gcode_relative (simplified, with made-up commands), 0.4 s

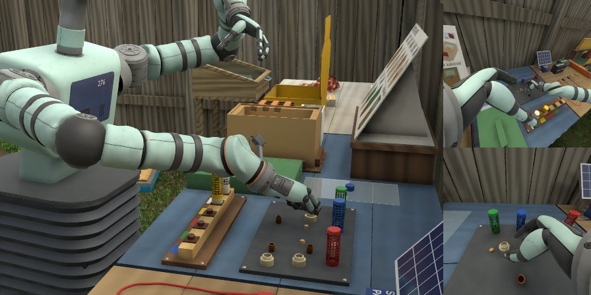R 690 -97 893, 20 63 -75, 95 -30 0, 21, tips 13 16 105, 13 62 105, 5 37 62. L 481 87 1185, -9 -78 -62, -99 2 13, 81, tips 13 10 103, 18 -89 104, 3 -89 105. Base. Camera 926 -1178 1351, -35 89 -29, 93 36 0

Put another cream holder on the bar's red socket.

T1 G91 G1 X4.4 Y11.9 Z-13.8 A0.0 B0.0 C0.0 S20.7
T2 G91 G1 X-0.2 Y-0.3 Z0.1
